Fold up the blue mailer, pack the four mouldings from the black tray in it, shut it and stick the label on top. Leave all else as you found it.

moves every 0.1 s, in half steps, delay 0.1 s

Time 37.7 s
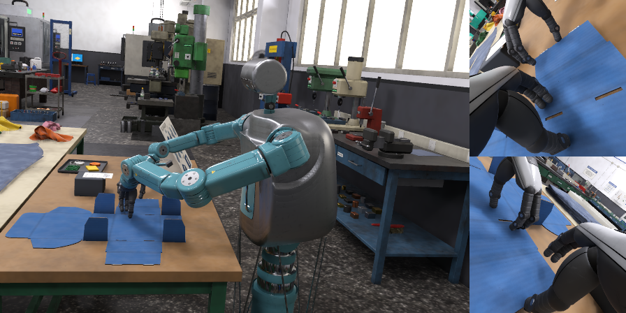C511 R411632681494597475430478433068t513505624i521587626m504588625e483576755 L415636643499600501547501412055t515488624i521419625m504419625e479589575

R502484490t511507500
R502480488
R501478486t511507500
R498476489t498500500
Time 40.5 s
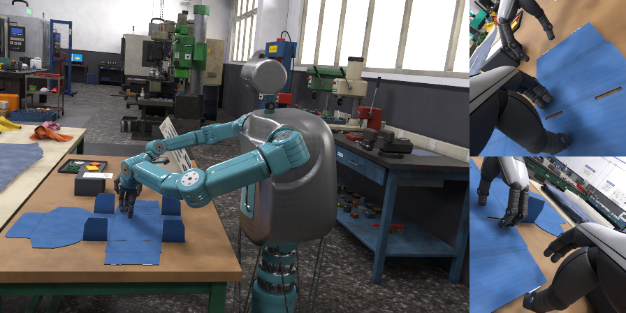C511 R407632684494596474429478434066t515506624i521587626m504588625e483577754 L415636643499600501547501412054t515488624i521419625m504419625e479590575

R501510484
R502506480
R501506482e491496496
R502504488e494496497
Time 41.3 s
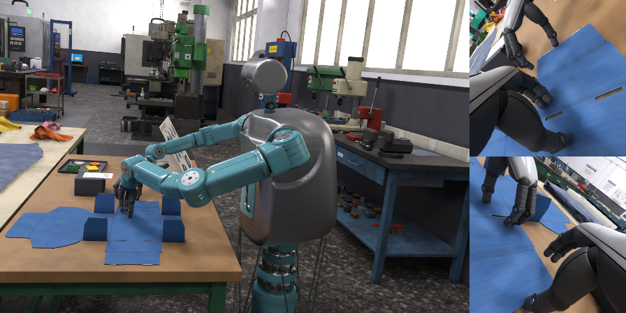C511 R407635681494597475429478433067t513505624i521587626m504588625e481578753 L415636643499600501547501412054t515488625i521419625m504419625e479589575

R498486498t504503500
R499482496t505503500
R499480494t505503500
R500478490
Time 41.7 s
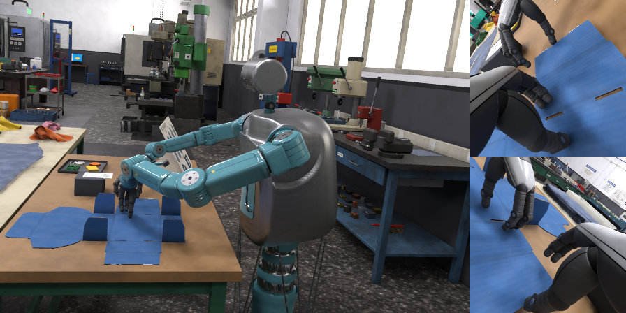C511 R407632680494597475429478433067t513505624i521587626m504588625e481577753 L415636643499600501547501412054t515488625i521419625m504419625e479589575

R500478488t506504500 Lt501494499
R501476486
R501476482t507505501
R502474476t508506501
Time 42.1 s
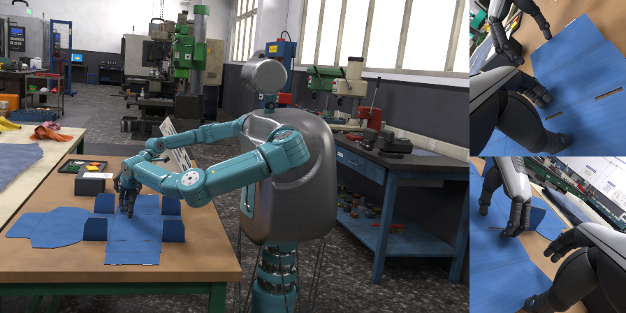C511 R407628679494597475429478433068t513504624i521587626m504588625e481575754 L415636643499600501547501412055t515488624i521419625m504419625e479589575

R503474472
R504476468t509507501
R504480466t510508501
R505486464 Lt501494501
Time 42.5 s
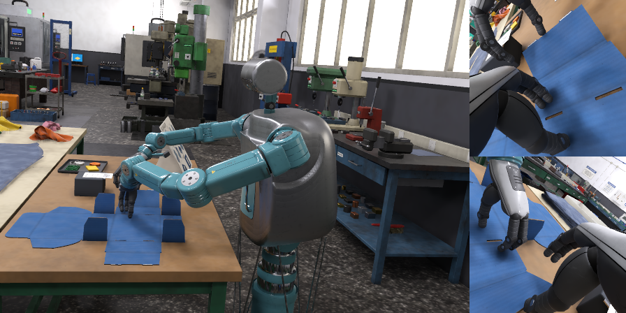C511 R408621675493597475429478433069t512503624i521587626m504588625e479574753 L415636643499600501547501412055t515488624i521419625m504419625e479589575

R505490462t511510500
R505498472 Lt501493501
Rt511510500
Rt508508500
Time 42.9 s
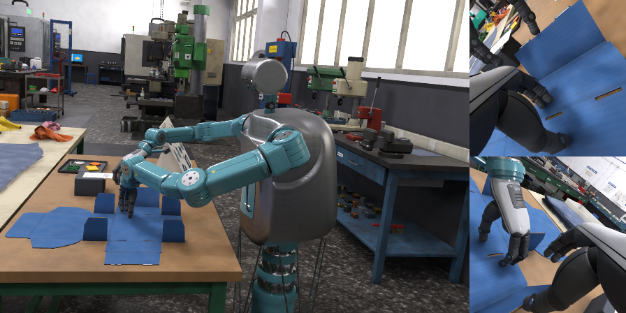C511 R409617669494597476429479433066t516506624i521587626m504588625e477574751 L415636643499600501547501412054t515488625i521419625m504418625e479589575

R499514496498502500500 Lt501494500
Rt502503501
Rt499501501
Rt497500501
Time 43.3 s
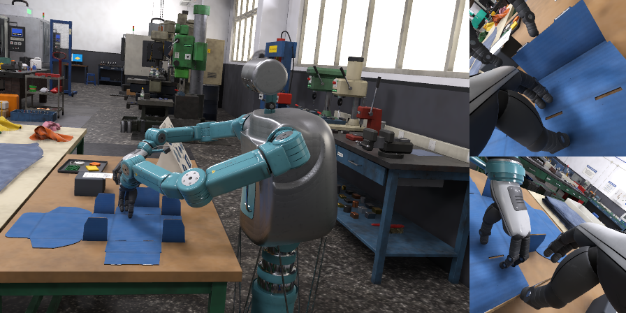C511 R409616669494597475429479433060t523512624i521587626m504588625e477574751 L415636643499600501547501412054t515487625i521419625m504418625e479589575

Rt496499500 Lt501495500
Rt496499500
Rt497499500
hold
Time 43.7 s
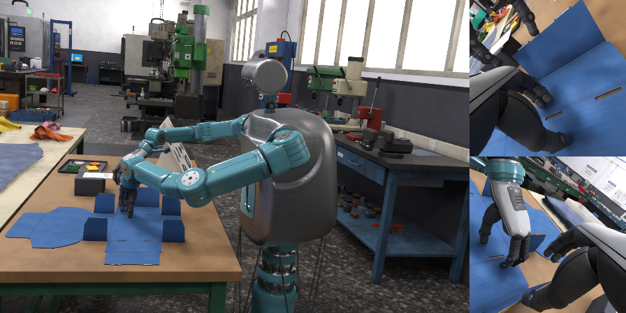C511 R409616669495597475428479433064t517508625i521587626m504588625e477574751 L415636643499600501547501412054t515487625i521419625m504418625e479589575

R504506499498496502500t500505500i500497500m500496500
R524486500499482504500t501512500i500491500m500490500 Lt501495499
R542468502501468506500t502512500i500489500m500488500
R552468495503462507500t501511500i500489500m500488500
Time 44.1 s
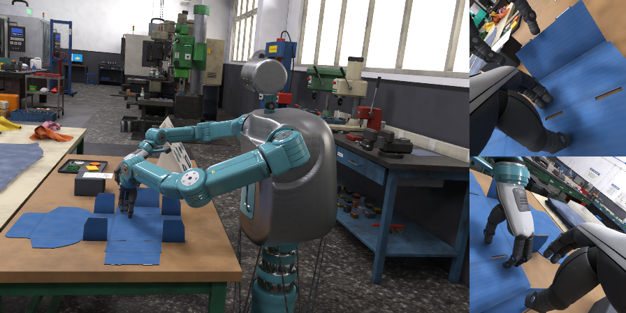C511 R412616668495597475433478429057t514511624i521583626m504583625e477573752 L415636643499600501547501412054t515488624i521419625m504418625e479589575

R558484484505462505500t500510500i500489500m500489500
R559494476506462503500t500504500i500494500m500495500
R560498472508460503500t500503500i500496500m500496500
R560500472508460503500t500500499i500498500m500499500e489496494 Lt501495501
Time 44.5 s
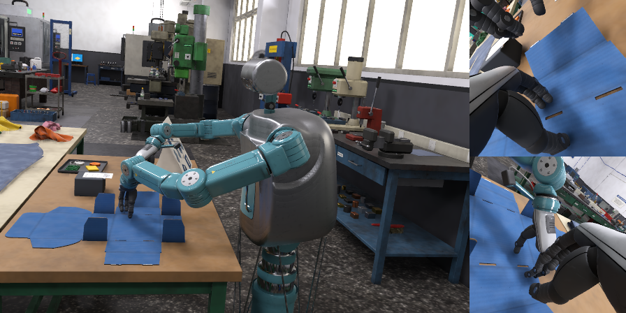C511 R424611666498597477456479413032t515523625i521570626m504570626e479571754 L415636643499600501547501412054t515488624i521419625m504418625e479589575

R560500472508462501500t501506499i500494499m500497499
R562502475510462502500t500502500i500499500m500499500 Lt501494501
R562504473512462502500t500504499i500497499m500498499
R562506471514464503500t500499500i500502500m500501500
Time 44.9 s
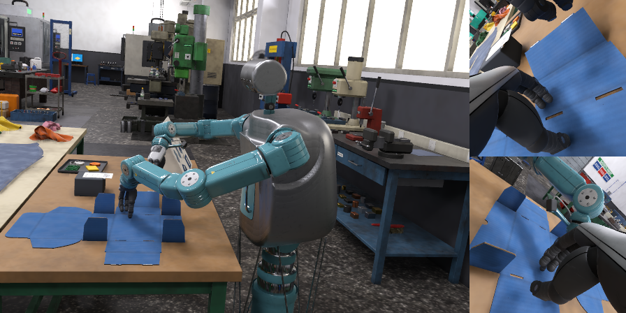C511 R437611660501599483483484403025t515526624i521566625m504567625e477571752 L415636643499600501547501412054t515488624i521419625m504418625e479590574

R565508469514466503500i500502500
R567514470518466503500t500498501
R560516474520472504500
R533510486512484502500
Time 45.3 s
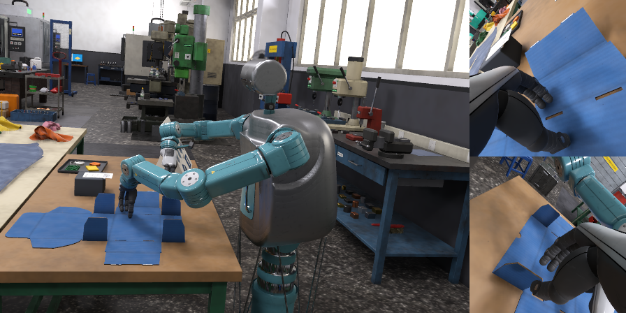C511 R450612655501600493506493400027t515526624i521567625m504568625e472573747 L415636643499600501547501412054t515488625i521419625m504418625e479590575

hold
R498502500
R498502500
R498510500t500504500i500497500m500497500
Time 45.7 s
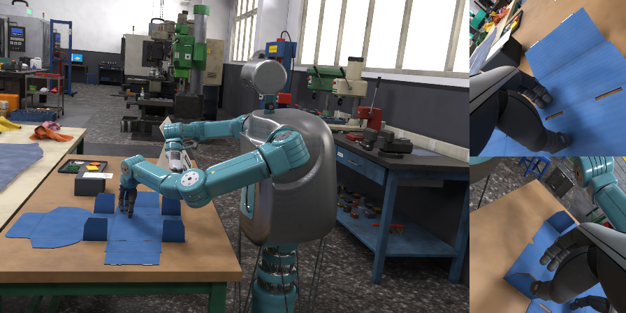C511 R456614653499600500516500401028t515525624i521568625m504568625e469573744 L415636643499600501547501412054t515488625i521419625m504418625e479590575

R498534502t500505500i500496500m500496500 Lt500495499
R500554502i500496500m500496500
R500554500t500504499m500499500
R498540500t500499500i500500501
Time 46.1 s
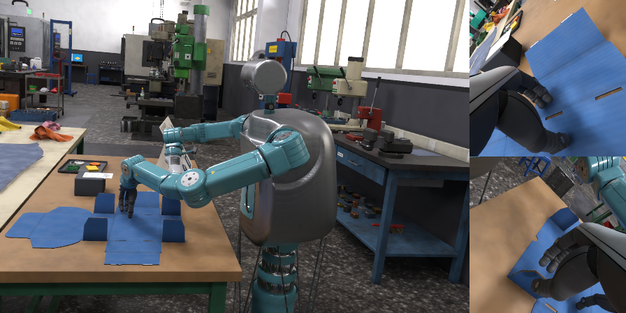C511 R456618653500600500516500401021t515529624i521565625m504565625e471576744 L415636643499600501547501412054t515488624i521419625m504418625e479590575

R498522500t500502500i500499500m500499500
Rt500507498i500495498m500497499
Rt500500501i500500499m500499500
Rt500501500i500497500m500497500 Lt501494501
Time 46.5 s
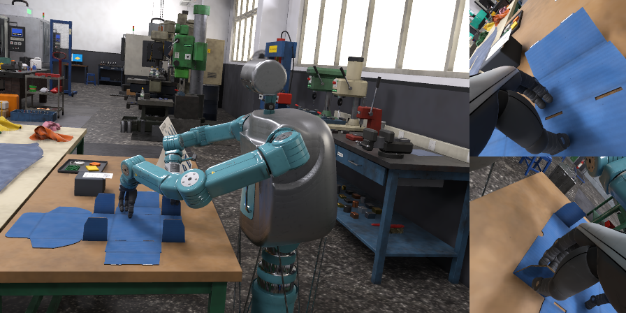C511 R457625653500600500516500401016t515532624i521562625m504564625e471578744 L415636643499600501547501412054t515488624i521419625m504419625e479590574

Rt500501501m500497501
Rt500504500m500496500
Rt500504500i500496500m500495500
Rt500504500i500496500m500495500
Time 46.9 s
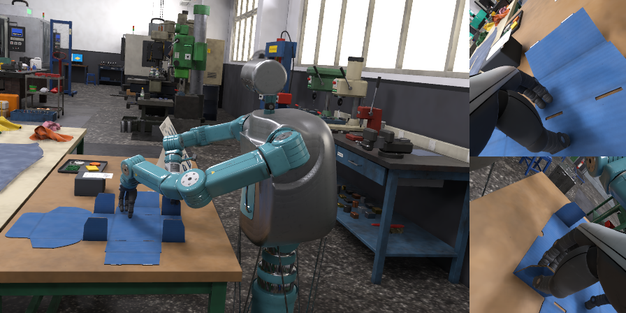C511 R457625653500600500516500401012t515534624i521560625m504561625e471578744 L415636643499600501547501412054t515488624i521419625m504418625e479590574

Rt500504500i500496500m500495500
Rt500504500i500496500m500495500
Rt500504500i500496500m500495500
Rt500499500i500495500m500500499
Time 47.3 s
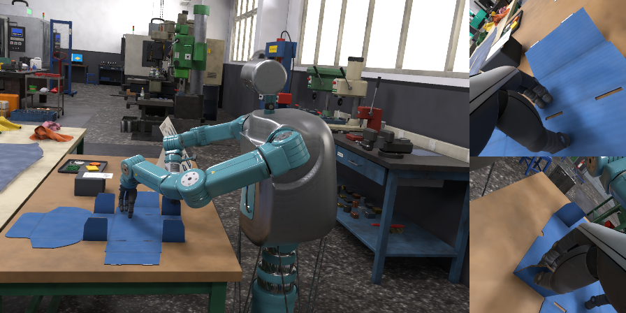C511 R457625653500600500516500401001t515538625i521555625m504555625e471578744 L415636643499600501547501412054t515488625i521419625m504418625e479590575

Rt500505498i500498499m500499499
Rt501512496i499495498m500497498
Rt502519493i499492496m500494498
R496500501m500494497
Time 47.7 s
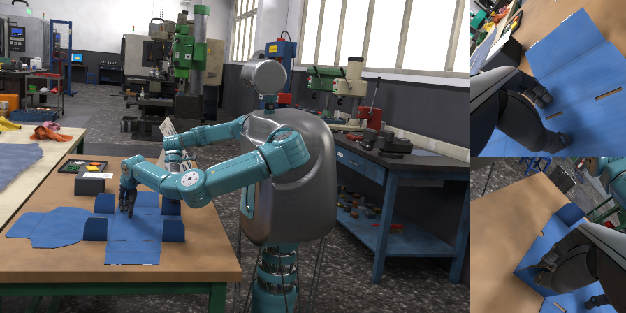C511 R457625653500600500516500401000t515539624i521553625m504554625e471578744 L415636643499600501547501412054t515488625i521419625m504418625e479590575

R488494500500500502500i499490496m501493497e496488499
R480486498499500504500
R472482497499500508500t501516494 Lt500495499
R466482496498500510500i500490496
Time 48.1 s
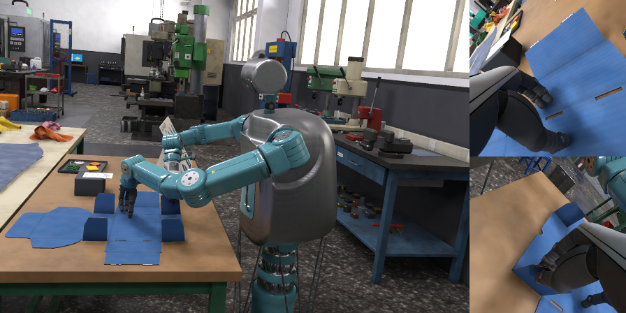C511 R455624653498600500516500401000t516540624i520553625m505554626e471576744 L415636643499600501547501412054t515487625i521419625m504418625e479589575

R458484494498500510500
R457484492498500510500 Lt502498500
R455490492498502512500 Lt503498501
R453496491498502512500 Lt503499501
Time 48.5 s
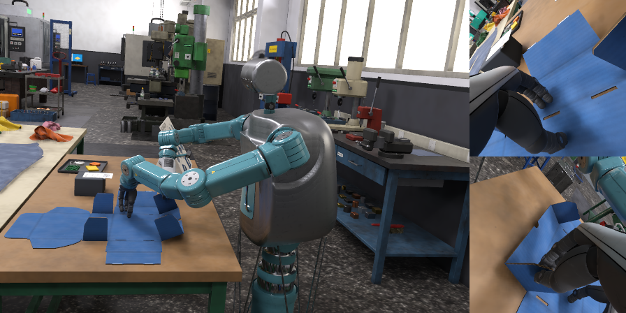C511 R448621652492600499517500401000t516540624i521553625m505554626e469575742 L415636643499600501547501412052t513485623i521419625m504418625e479590575

R452504493498500512500 Lt504500501
R452510493498500512500
R456516494498500512500 Lt505501501
R460522495498500510500
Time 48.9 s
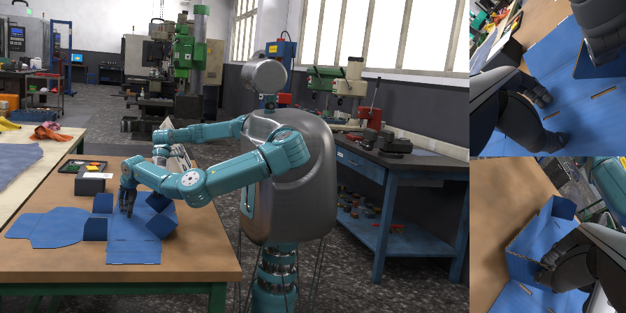C511 R439620650485599497516500401000t517540624i521552625m505554626e467576740 L415636643498600501547502412051t513485624i521419625m504418625e479590575

R464526495498500510500 Lt505502501
R468528496498500510500 Lt506502501
R474528497501500508500 Lt506503501
R482526499501500506500i499492497m500492496
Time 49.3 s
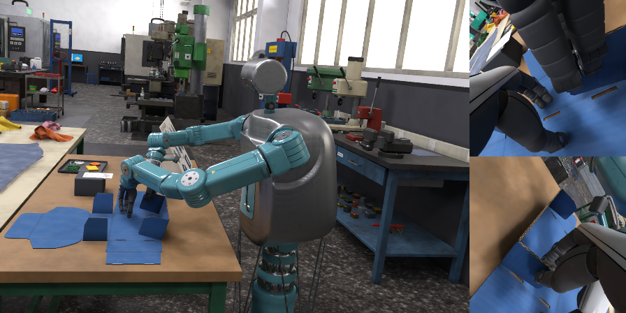C511 R432624649478598496517500401000t516540624i521552625m505554626e466578738 L414636643498600501546502411052t513485624i521419625m504418625e479589575

R490518498 Lt506504501
R496512499 Lt507504501
R498508500
Lt507505501
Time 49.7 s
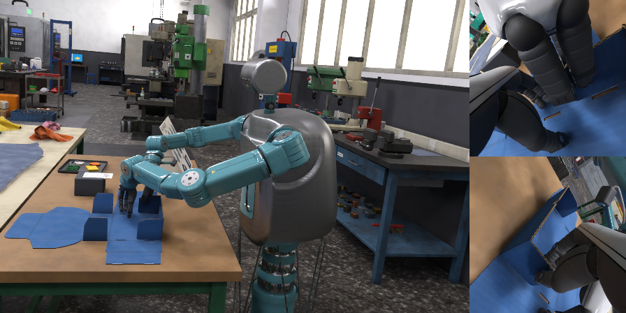C511 R429626649476597496517500401000t515540624i521553625m505553626e466579737 L414636643498600501546502411052t514486624i521419625m504418625e479589575

Rt501510496i500494497m500495497
Rt500502499i500499499m500499499 Lt507506500
Rt500499500i500501500m500501500
Rt500499500i500502500m500502500 Lt508506500
Rt500498500i500502500m500502500 Lt508506501
Rt500498500i500503500m500503500 Lt508506501
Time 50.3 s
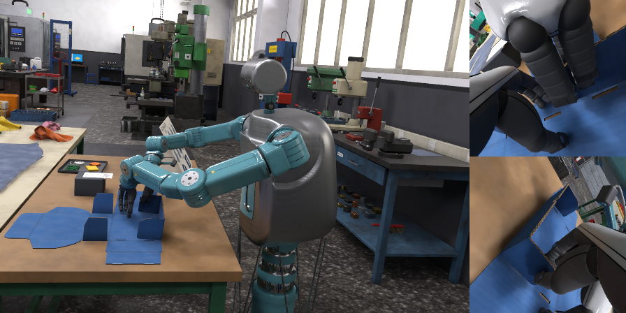C511 R429627649475597496517500401001t516538624i521554625m505555626e466579737 L414636643498600501546502411053t514486624i521419625m504418625e479589575

Rt500493500i500507500m500507500 Lt508507501
Rt500492500i500508501m500508500
hold
hold
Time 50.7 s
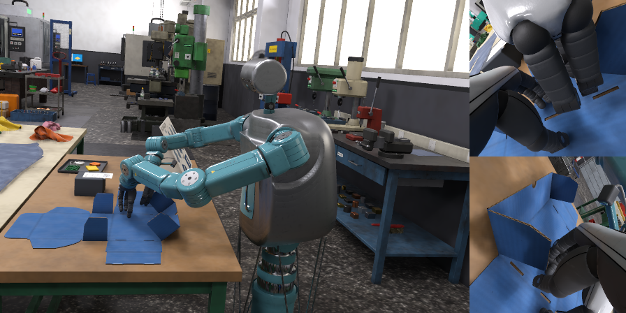C511 R429627649475597496516500401010t515534624i521559625m505560626e466579737 L414636643498600501546502411053t515486625i521419625m504418625e479589575

Lt508508500
Ri500501500
L506510489502500498500
L503478462500508500500
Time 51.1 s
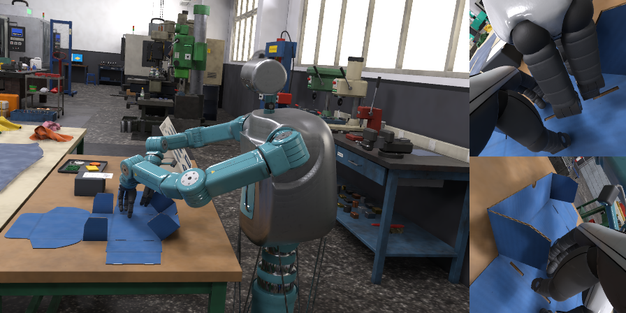C511 R429627649475597496517500401019t515529624i521564626m505564626e466579737 L414636643498600501546502411054t516488625i521419625m504418625e479589575

R492500499500500498500t500497500i500504499m499504499 L500446433499512504500t504510500i500495500m500496500
R471500491502498490500t500495500i500505500m499505500 L505430418501510506500t496504500i500494500m500494500
R455502481503498484500t500497500i500503500m500503500 L513442409503508505500t493500500
R458502466501498482500t500493500i500506500m500506500 L517456399506504503500t494497500
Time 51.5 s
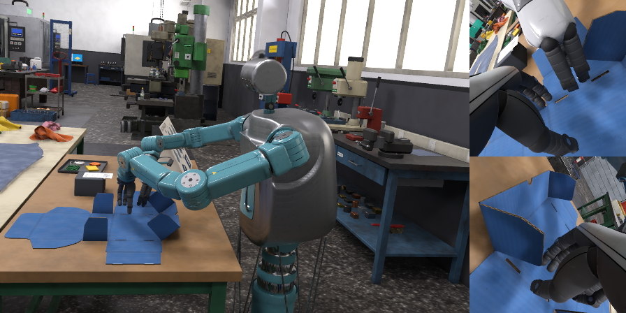C511 R426627648480598497517500402027t515526624i521568625m504568625e465579735 L415626629496600501540502408068t520497625i521414625m504414625e479588564

R477502449501498482500t500489500i500511500m500511500 L520464394506502503500
R498500433501498484500t500488500i500512500m500512500e470498433 L524468393506500503500t499498500
R510500423500500488500 L524470395506498503500e542494416
R515502419500502490500 L523474398508496501500
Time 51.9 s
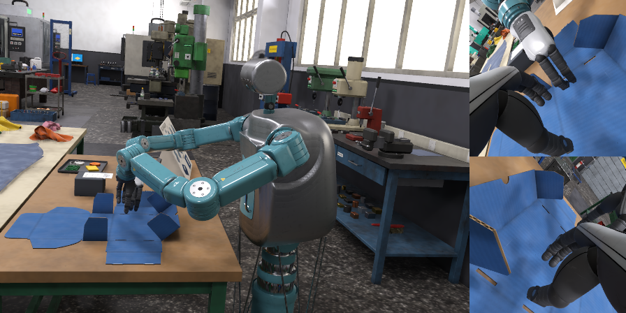C511 R422628636493600497519499402049t515515624i521579625m504579625e458580721 L420618607493600505539507408067t516494625i521413625m504413625e486588545

R517504418501504492500t500498500 L520476402508492501500
R517506418501506496500 L519484408508486499500
R517508418500508498500 L520490414511478498500
R515508417498510498500 L519496420511472496500
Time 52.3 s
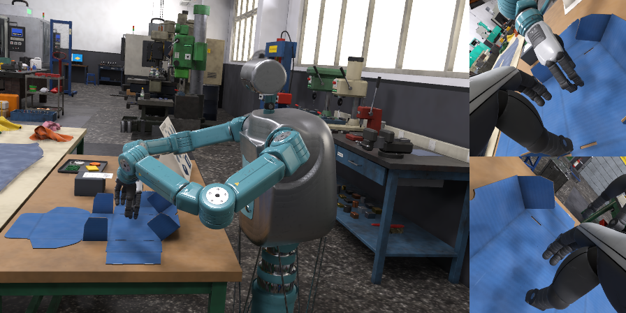C511 R426628618498600498515499401053t515513624i521581625m504581625e454580707 L424613587491599510546514412066t516494625i521413625m504413625e497587530

R515508417498508498500 L518502424511468496500
R517508418498508500500e498496433 L515506428513466496500
R517508418500508500500 L517510428513464496500
R517506418500508500500 L520518426511462496500
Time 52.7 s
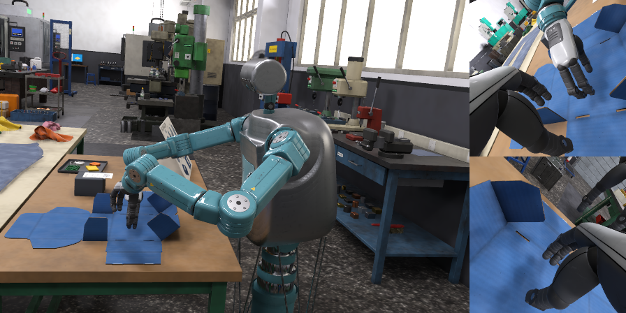C511 R430630601499600498509498400053t515512624i521581625m504581625e454581692 L428614571490598517566520427066t516494625i521413625m504413625e509588520

R515506430500508498500 L520530424511462496500
R508504459 L518542426509466496500
L517554432507468497500e557496476
L518566436505470497500
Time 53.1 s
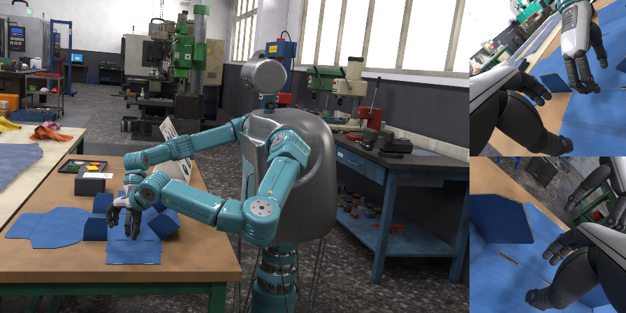C511 R432631589500600499505498400053t515512624i521581625m504581625e455580679 L432621555488597522583522449066t516494625i521413625m504413625e523588513

L516570444504474499500
L508560467
L502542490500496500500
R500500500 L500522502
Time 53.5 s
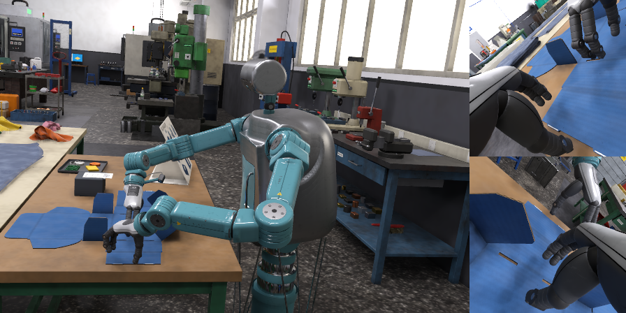C511 R432631589500600498505498400053t515512624i521581625m504581625e455581680 L434634546485596522590523462066t516494625i521413625m504413625e532589511

hold
hold
Lt499500500
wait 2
Lt499501499
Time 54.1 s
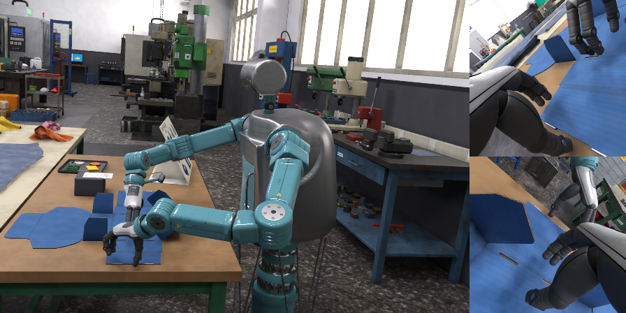C511 R432631589500600498505498400053t515512624i521581625m504581625e455581680 L434635546486597522590522462066t515493625i521413625m504413625e532590511

R500498498
hold
hold
hold
R498520500 Lt499501501
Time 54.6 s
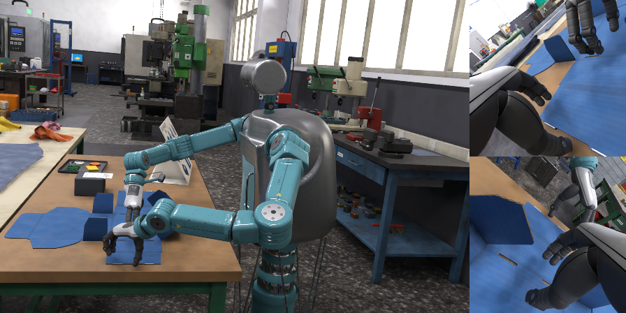C511 R432631589500600498505498400053t515512624i521581625m504581625e455581679 L434635546486597522590522462066t515494624i521413625m504413625e532590511

R498538498 L500504502
R498540498500502500500 L499504508
R498528500 L495506513
R500518502 L495506517
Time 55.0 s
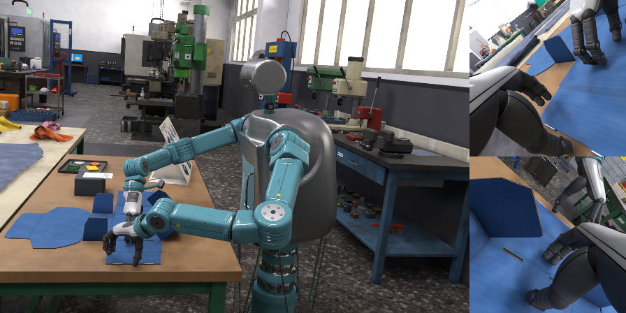C511 R432636588500600498504498400054t515511624i521581625m504581625e456583678 L434635547485597521590522462067t514495624i521413625m504413625e532590511

L495506517t501499500
L495506517
L497504518t502498500
Rt500502501 L497504514t503497500
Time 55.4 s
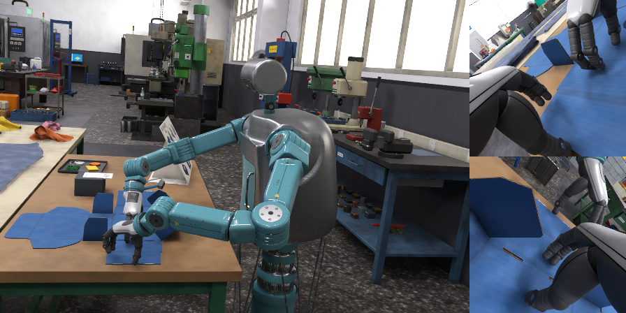C511 R432636588500600499504499400054t515511624i521581625m504581625e456583678 L433635550486597521590522462069t512496624i521413625m504413625e530591512

L499502508t505496500
Rm500501500 L499500506t506495501
L497496506t507494501
L497490508t508494501
L497484508502500500500t509493501
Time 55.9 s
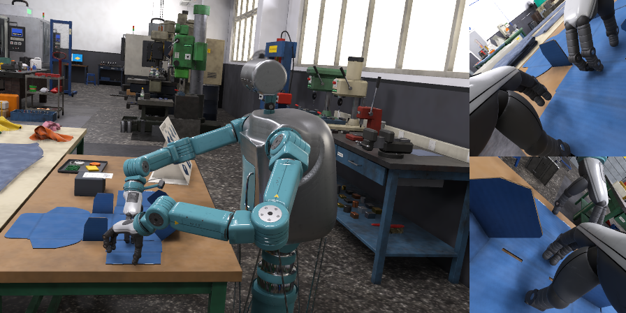C511 R432636588500600499504499400055t515511625i521581625m504581625e456583678 L433634550486597521590522462069t511497624i521413625m504413625e530591512

L499480508t510492501
Rt500503500 L498480510t511491501
L497480514t511491501
L495480513
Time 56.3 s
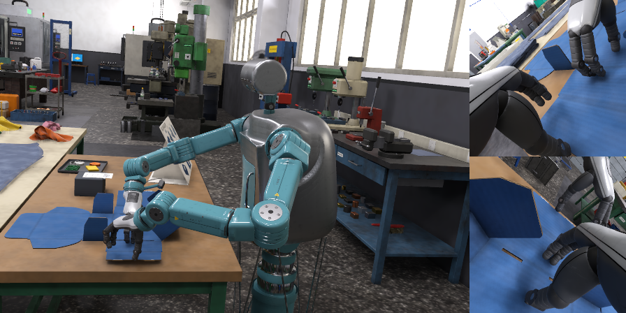C511 R432636588500600499504499400055t515511625i521581625m504582625e456583678 L433631551485597521590522461068t513496624i521413625m504413625e530590512

L496478509t498502500
Rt499502500 L496476511t495504499
L495476515t495505499
L494476519t497503500
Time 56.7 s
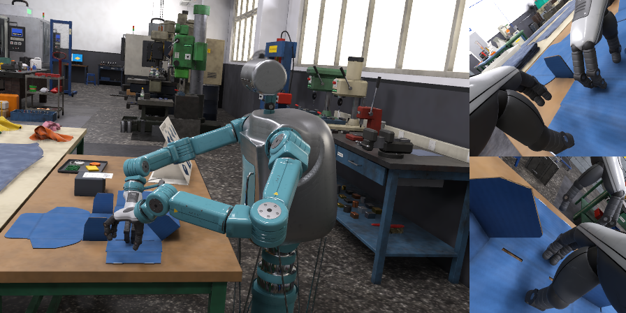C511 R432636588500600499504499400054t515512624i521581625m504582625e456583678 L432626554485597522590522462064t518491625i521413625m504413625e529589512

L494476521
L494478523t499500500
L493482525
Rt499503500 L493484525
